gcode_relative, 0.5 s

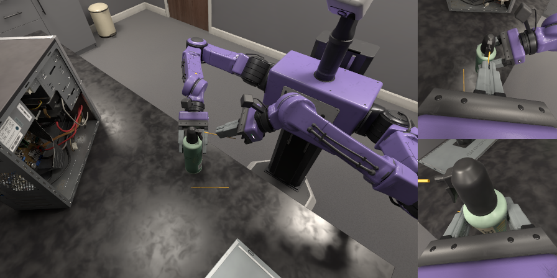R 494 -212 120, 69 51 -51, 60 -80 0, 65. L 446 -133 222, 35 -74 -57, -91 -42 0, 1. Camera 798 117 729, -48 -41 -78, -63 78 -2

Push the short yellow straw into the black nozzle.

T1 G91 G1 X0.0 Y0.0 Z0.0 A0.0 B0.0 C0.0 S55.5
T2 G91 G1 X9.0 Y-3.2 Z0.0 A0.1 B-0.1 C-6.6 S0.0
